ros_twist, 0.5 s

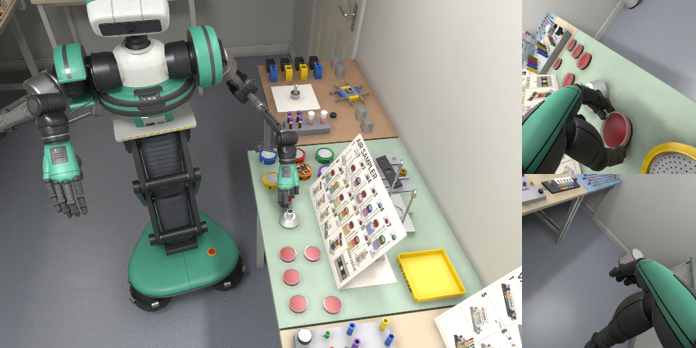R 475 -213 408, 0 0 -100, 100 0 0, 96, tips 15 -12 123, 21 106 124, 4 106 125, -13 107 122, -28 104 102. L 331 395 18, 5 12 -99, -92 39 0, 49, tips 16 -15 124, 24 -79 125, 7 -78 125, -10 -40 64, -21 -39 57. Base. Camera 1251 -15 1188, -65 22 -72, 31 95 2

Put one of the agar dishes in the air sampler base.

right_twist: {linear: {x: 0.000, y: 0.000, z: 0.000}, angular: {x: 0.00, y: 0.00, z: 0.00}}
right_gripper: {position: 0.096}
right_thumb: {thumb_x: 0.000, thumb_y: 0.000, thumb_z: 0.000}
right_index: {index_x: 0.000, index_y: 0.000, index_z: 0.000}
right_middle: {middle_x: 0.000, middle_y: 0.000, middle_z: 0.000}
right_ring: {ring_x: 0.000, ring_y: 0.000, ring_z: 0.000}
right_little: {little_x: 0.000, little_y: 0.000, little_z: 0.000}
left_twist: {linear: {x: 0.004, y: -0.002, z: 0.120}, angular: {x: 0.00, y: 0.00, z: 0.00}}
left_gripper: {position: 0.033}
left_thumb: {thumb_x: 0.000, thumb_y: 0.000, thumb_z: 0.000}
left_index: {index_x: -0.001, index_y: 0.005, index_z: 0.000}
left_middle: {middle_x: 0.000, middle_y: 0.005, middle_z: -0.001}
left_ring: {ring_x: 0.000, ring_y: 0.000, ring_z: -0.008}
left_little: {little_x: 0.001, little_y: -0.001, little_z: -0.007}
cmd_vel: {linear: {x: 0.000, y: 0.000}, angular: {z: 0.000}}
